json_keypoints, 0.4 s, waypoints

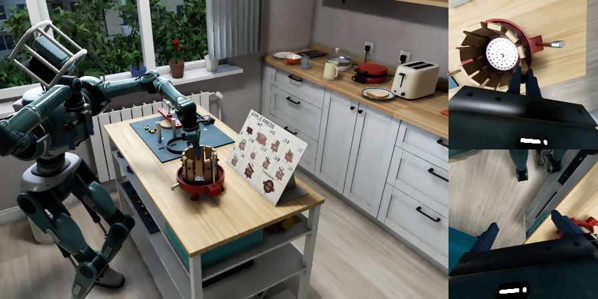R 249 -151 360, -1 0 -100, -1 100 0, 110. L 617 86 218, 17 5 -98, 27 -96 0, 11. Base. Camera 1092 -1186 1000, -24 84 -49, 96 27 -1
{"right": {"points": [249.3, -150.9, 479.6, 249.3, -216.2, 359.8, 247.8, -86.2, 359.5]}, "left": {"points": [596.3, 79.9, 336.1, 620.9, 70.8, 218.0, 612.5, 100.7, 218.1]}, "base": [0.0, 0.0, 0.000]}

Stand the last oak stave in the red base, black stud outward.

{"right": {"points": [249.2, -150.9, 479.6, 249.2, -216.2, 359.8, 247.8, -86.2, 359.4]}, "left": {"points": [596.4, 80.1, 316.2, 619.6, 76.2, 198.1, 614.2, 95.5, 198.1]}}
